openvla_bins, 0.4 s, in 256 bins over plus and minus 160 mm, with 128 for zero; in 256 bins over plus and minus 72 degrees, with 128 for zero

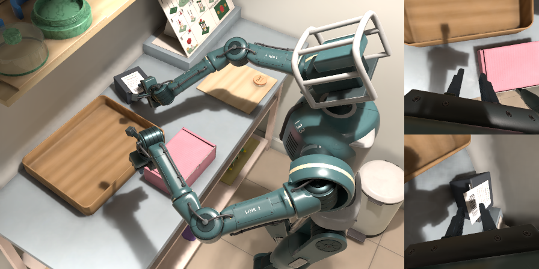R -233 -176 1888, -47 -17 87, -32 -88 -35, 32. L -180 107 1556, -16 46 88, 84 -40 36, 33. Base. Camera 2290, 1 -63 -77

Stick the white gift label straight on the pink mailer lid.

123 118 127 128 128 128 0 128 128 128 128 128 128 76 128 128 128
